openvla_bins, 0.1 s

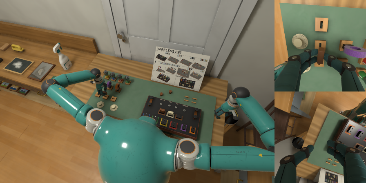R 520 144 946, 9 56 82, -99 14 1, 34, tips 0 -26 145, 12 25 146, -12 25 147. L -268 6 1267, 9 56 82, 35 -79 50, 11, tips 0 15 145, 12 -12 147, -12 -14 146. Base. Camera 1118, -8 -56 -82

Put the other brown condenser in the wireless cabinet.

128 128 128 128 128 128 69 128 128 128 128 128 128 128 128 128 142 126 115 128 128 128 0 128 128 128 128 128 128 128 128 128 128 128 128
